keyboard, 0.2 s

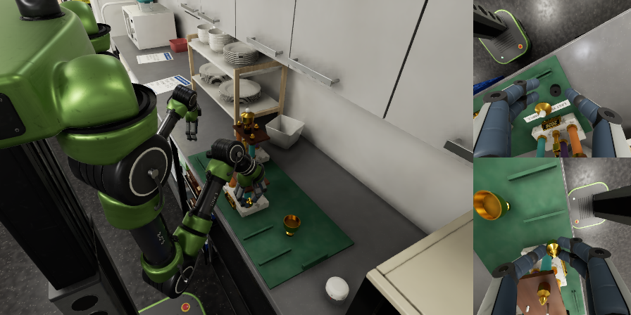R 42 704 657, 0 100 0, -95 0 -32, 15, tips 0 -16 145, 12 16 147, -12 15 147. L -197 714 1073, 0 100 0, 10 0 100, 39, tips 0 28 145, 12 -28 147, -12 -28 146. Base. Camera 1856, 0 62 78, 100 1 0

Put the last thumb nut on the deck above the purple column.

R> d3 r30 w32 q1 x14
